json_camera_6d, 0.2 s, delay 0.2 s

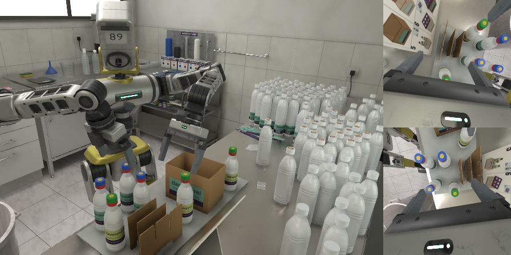R -213 87 812, 14 80 59, 83 23 -51, 110. L -42 104 836, -31 95 -1, -80 -25 54, 110. Base. Camera 687, 3 -92 -38
{"right": {"position": [-0.213, 0.087, 0.812], "rotation": [0.544, -0.559, 0.625, 0.827, 0.230, -0.514], "gripper": 0.110}, "left": {"position": [-0.042, 0.104, 0.836], "rotation": [-0.515, -0.176, -0.839, -0.800, -0.253, 0.544], "gripper": 0.110}, "base": [0.000, 0.000, 0.000]}

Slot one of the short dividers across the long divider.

{"right": {"position": [-0.210, 0.084, 0.809], "rotation": [0.579, -0.524, 0.625, 0.805, 0.246, -0.540], "gripper": 0.110}, "left": {"position": [-0.042, 0.104, 0.836], "rotation": [-0.515, -0.176, -0.839, -0.800, -0.253, 0.544], "gripper": 0.110}, "base": [0.000, 0.000, 0.000]}
